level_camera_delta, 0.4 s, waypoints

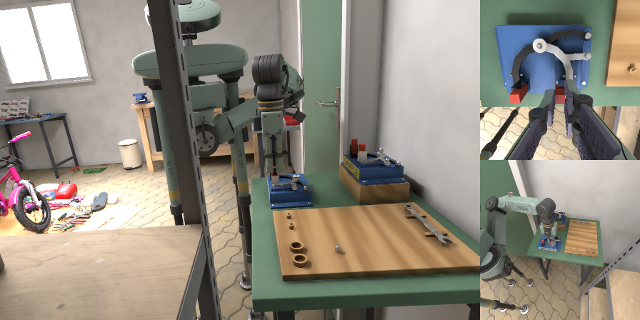R 69 255 723, 0 100 -1, -4 -1 -100, 11. Base. Camera 1177, -3 31 95, 100 9 0

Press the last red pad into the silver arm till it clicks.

R500510500500500500489 B500500500
